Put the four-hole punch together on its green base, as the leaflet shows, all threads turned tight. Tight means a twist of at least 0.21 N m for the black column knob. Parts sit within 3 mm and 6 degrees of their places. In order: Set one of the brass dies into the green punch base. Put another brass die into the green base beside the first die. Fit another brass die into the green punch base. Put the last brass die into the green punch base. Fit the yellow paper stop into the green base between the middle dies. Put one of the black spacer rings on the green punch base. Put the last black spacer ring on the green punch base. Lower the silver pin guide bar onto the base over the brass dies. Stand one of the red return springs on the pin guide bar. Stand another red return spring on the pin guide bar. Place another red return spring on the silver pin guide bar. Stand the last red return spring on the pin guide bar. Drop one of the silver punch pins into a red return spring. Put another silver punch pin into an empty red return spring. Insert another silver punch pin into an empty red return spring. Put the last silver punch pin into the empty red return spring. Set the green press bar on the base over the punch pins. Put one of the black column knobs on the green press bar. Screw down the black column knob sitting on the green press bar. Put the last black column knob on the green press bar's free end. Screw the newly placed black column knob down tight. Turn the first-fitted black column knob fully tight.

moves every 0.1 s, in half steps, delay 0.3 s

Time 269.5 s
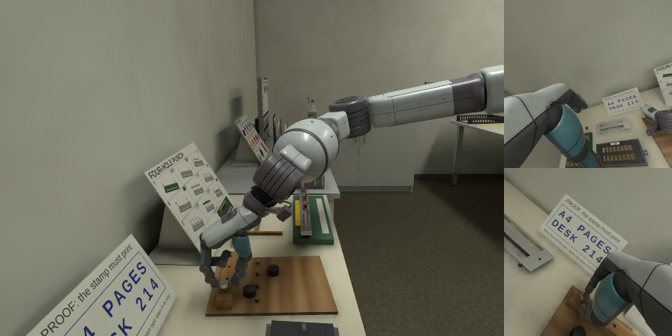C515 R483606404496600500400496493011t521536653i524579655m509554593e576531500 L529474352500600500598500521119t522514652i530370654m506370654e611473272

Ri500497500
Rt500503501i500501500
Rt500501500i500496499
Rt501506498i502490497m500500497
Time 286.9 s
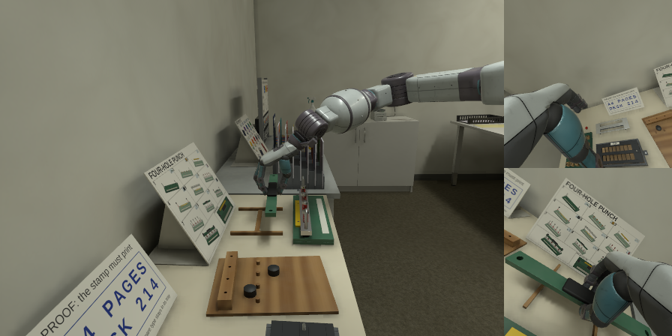C515 R518591512492600501401492510027t521534653i534580655m509581654e643515568 L529474352500600500598500521119t522514652i530370654m506370654e611473272

R589476500
R558498500
R525520499
R504522498
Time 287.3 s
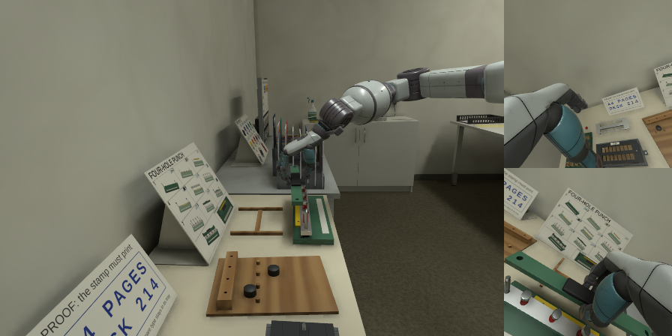C515 R538584511493600502401493511027t521534653i534580655m509581654e660511573 L529474352500600500598500521119t522514652i530370654m506370654e611473271

hold
hold
R503496500
hold
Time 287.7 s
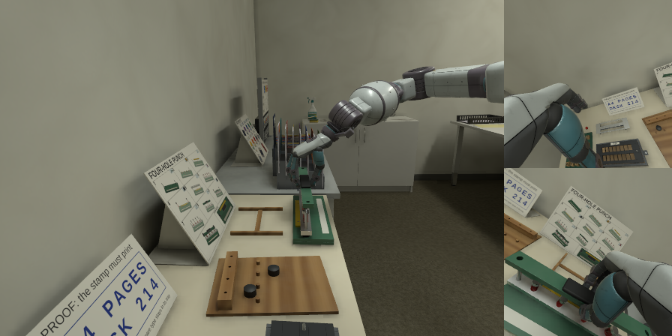C515 R543587511494600501401494511027t521534653i534580655m509581654e666511574 L529474352500600500598500521119t522514652i530370654m506370654e611473271

hold
hold
R500502500499502501500
R500502500
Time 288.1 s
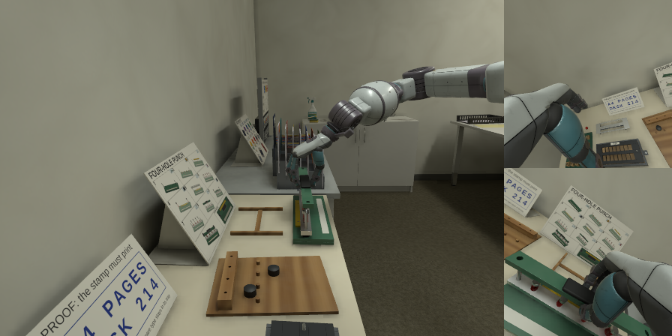C515 R544587511494600501401494511027t521534653i534580655m509581654e665511574 L529474352500600500598500521119t522514652i530370654m506370654e611473272

R500502500499504501500
R500500500
R501502501499502501500t504520495
R500504500
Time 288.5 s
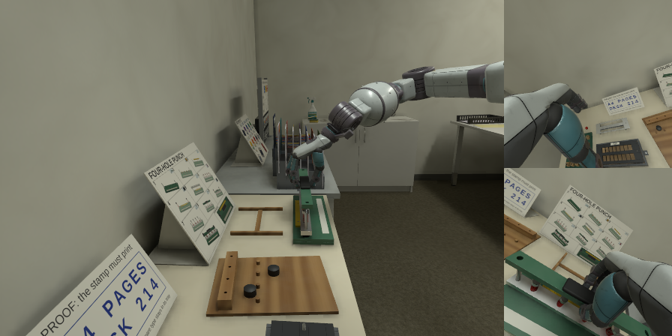C515 R543588511493600501401493512027t521534653i534580655m509581654e666511574 L529474352500600500598500521119t522514652i530370654m506370654e611473272

R500506500
R501506499
R501504499
R500504500
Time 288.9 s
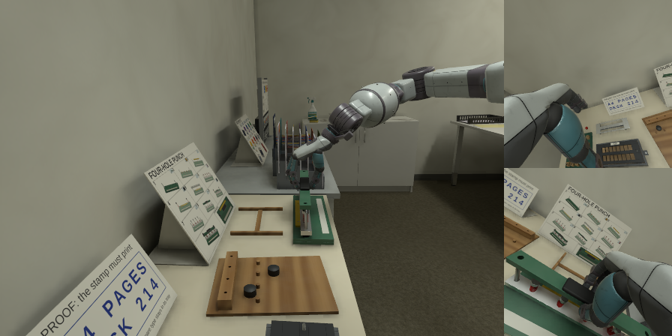C515 R543589511493600500401493514027t522533653i534580655m509581654e666511574 L529474352500600500598500521119t522514652i530370654m506370654e611473272

R500508500
R500496500
R500496500
hold
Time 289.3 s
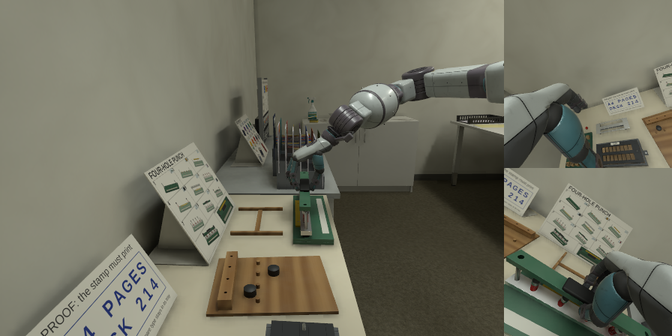C515 R543590511492600500401492514026t522533653i534580655m509580653e665511574 L529474352500600500598500521119t522514652i530370654m506370654e611473272

hold
hold
hold
R500490500
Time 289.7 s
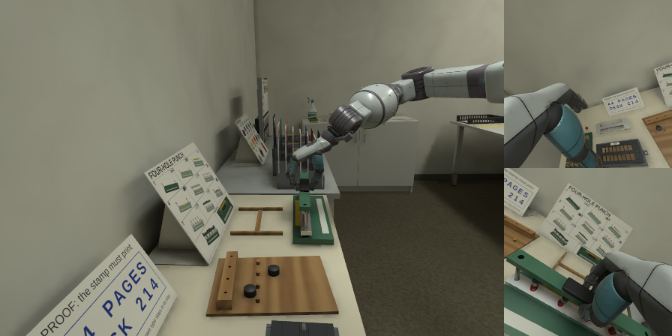C515 R543590511493600500401493514027t522533653i534580655m509580653e665511574 L529474352500600500598500521119t522514652i530370654m506370654e611473272

R500482500500498500500
R500484500503498500500
R500492500503498500500
R500496500500498500500
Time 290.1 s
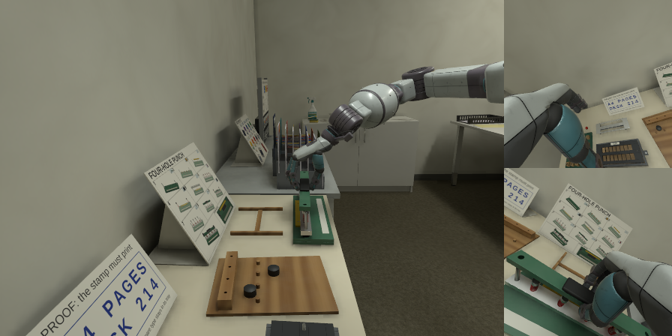C515 R543589511493600500401493514027t522533653i534580655m509580653e665511574 L529474352500600500598500521119t522514652i530370654m506370654e611473272

hold
hold
hold
hold
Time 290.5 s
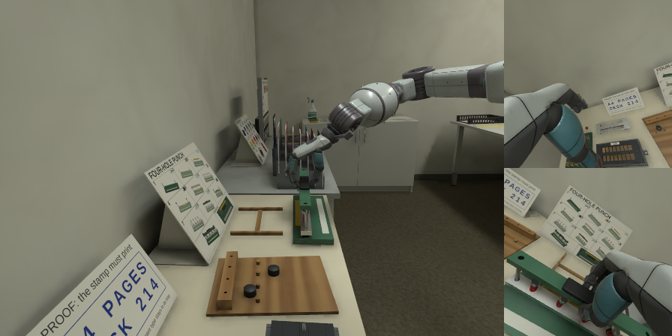C515 R543588511493600501401493512027t522533653i534580655m509580653e666511574 L529474352500600500598500521119t522514652i530370654m506370654e611473272

R500500500
R500502500499498499500
Rt502520494m500493498
R500500500
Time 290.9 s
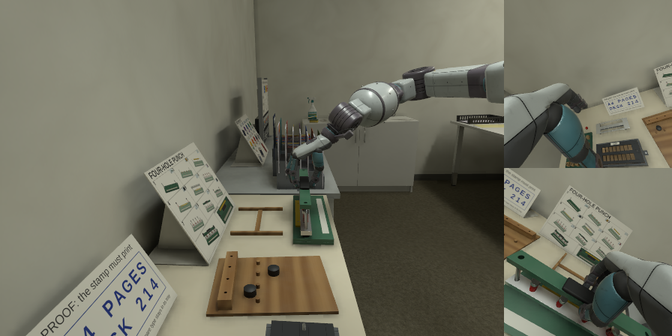C515 R543588511493600500401493512027t522533653i534580655m509580653e666511574 L529474352500600500598500521119t522514652i530370654m506370654e611473272

R501504499
R501506499
R503504500
R501502501
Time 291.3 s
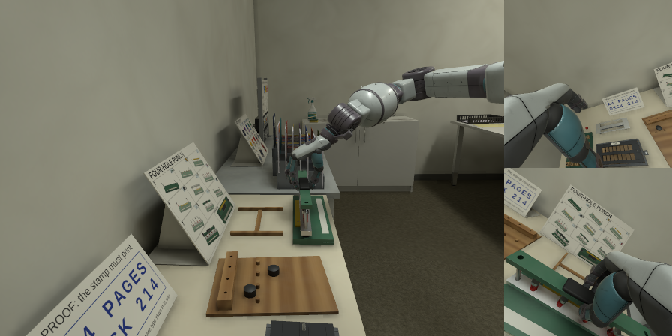C515 R543589512493600500401493511027t521534653i534580655m509581654e666511574 L529474352500600500598500521119t522514652i530370654m506370654e611473272

R500504500
R500508500
R500508500
R500508500
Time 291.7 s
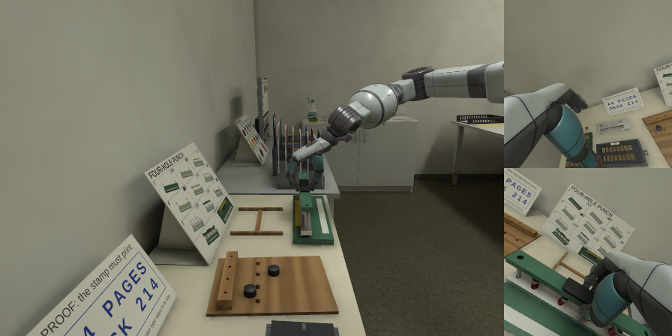C515 R543591512493600500401493511027t521534653i534580655m509581654e666511574 L529474352500600500598500521119t522514652i530370654m506370654e611473272

R501508499499500501500
R501508499
R500508500
R500510500
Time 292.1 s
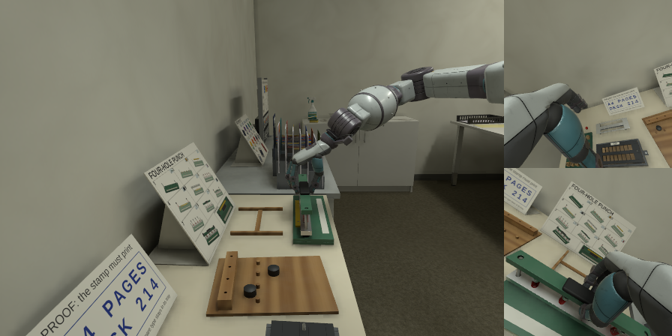C515 R543593512493600500401493511027t522534653i534580655m509581654e665511574 L529474352500600500598500521119t522514652i530370654m506370654e611473272

R500510500
R500506500
hold
hold
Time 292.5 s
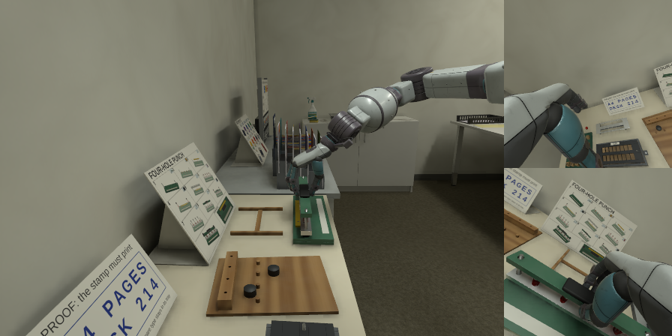C515 R543595512493600499401493511027t522534653i534580655m509581654e665512574 L529474352500600500598500521119t522514652i530370654m506370654e611473272

R500502500t501510498i499494499m500496499
Rt500499500i500499500m500499500
Ri500501500m500501500
hold
Rt500500499i500501500m500502500
Rt500499500i500501500
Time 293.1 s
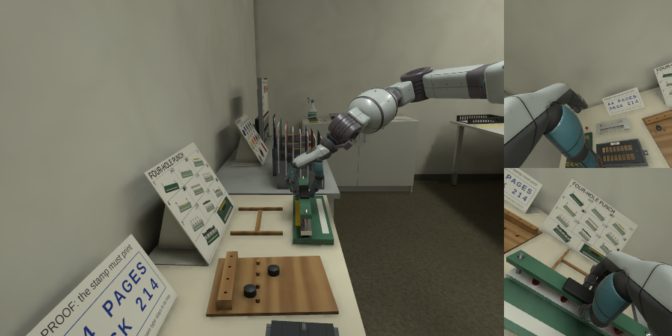C515 R543596512493600499401493511028t522533653i534581655m509581654e664512574 L529474352500600500598500521119t522514652i530370654m506370654e611473272

Rt500497500i500503500m500503500
Ri500503499
Rt500499500i500503500
Rt500501500i500502500
Rm500501500
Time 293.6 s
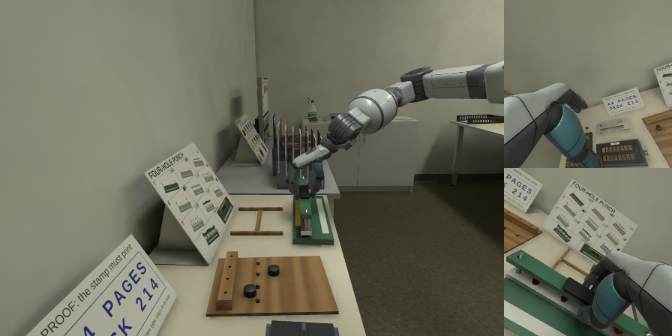C515 R543596512493600499401493511032t521530653i534583655m509583654e664512574 L529474352500600500598500521119t522514652i530370654m506370654e611473272

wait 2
R501480499
R498460496t500498500i500502499m500502500
R492448479500506500500t500497500i500503499m500503500
R484450456500514497500i500503500m500503500
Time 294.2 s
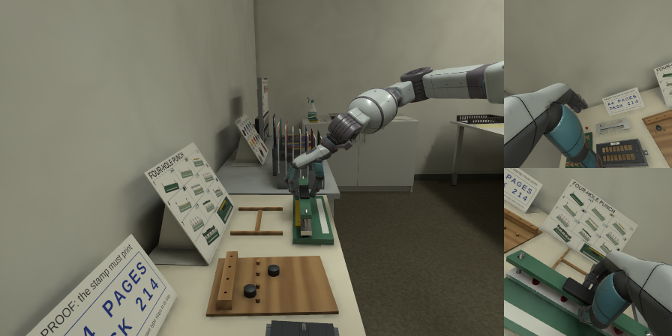C515 R543596512493600499401493511035t522530653i534586655m509586654e664512574 L529474352500600500598500521119t522514652i530370654m506370654e611473272

R473462427500522497500
R461476405500528497500
R455490391501532496500e362522453
R455498388501532496500e353520439
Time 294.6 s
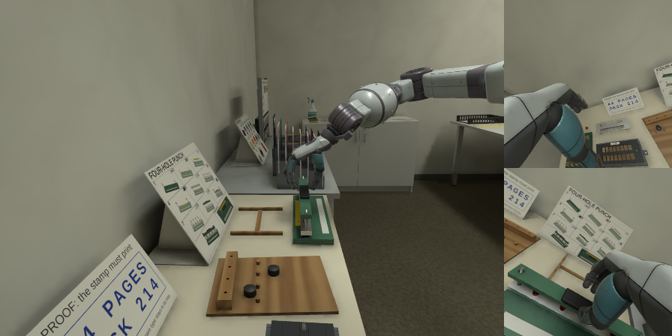C515 R542587507493600499402493516040t521528653i534589654m509588654e662512573 L529474352500600499598500521119t522514652i530370654m506370654e611473272

R457504389500532497500e356520428
R458510391500534497500e360526418
R458510391501534499500e365526407
R458514391503532497500e372528397
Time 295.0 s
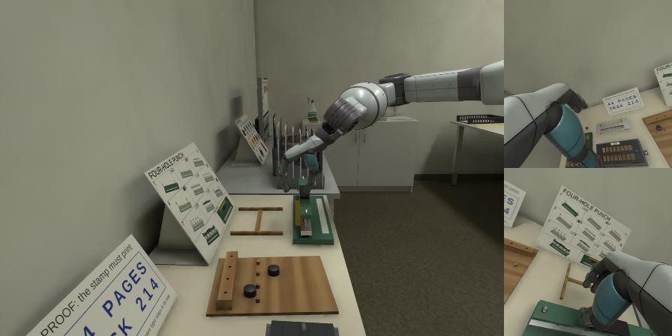C515 R533584487495600500407496537041t521527653i534589655m509589654e636516565 L529474352500600499598500521119t522514652i530370654m506370654e611472272

R458520391501532496500e382528392
R458524391500532497500e393530386
R458528393500532497500e404530383
R458532396499530499500e417532381
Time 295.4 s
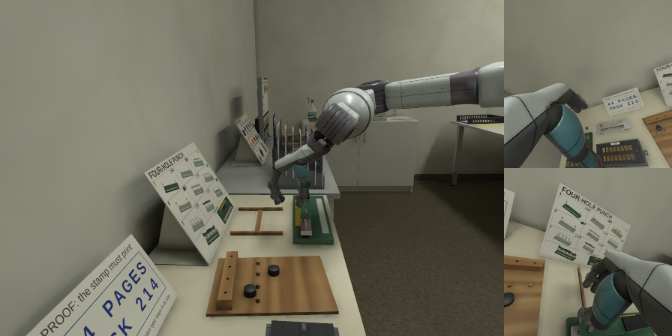C515 R524586464497600501419497558041t521527653i534589655m509589654e608521547 L529474352500600499598500521119t522514652i530370654m506370654e611472272

R463546403500528497500e431538384
R466550414500526500500e447538394
R479552444500518500500e469534428
R492548473e488528463
